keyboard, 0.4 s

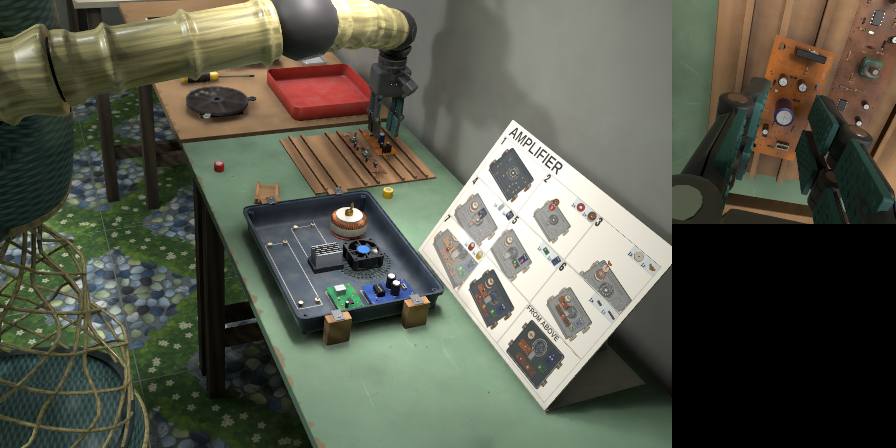R 171 761 1566, -1 100 0, -95 -1 -31, 33. Base. Camera 822, 4 55 83, 100 -8 0

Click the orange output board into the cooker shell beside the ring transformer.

> f12 x25
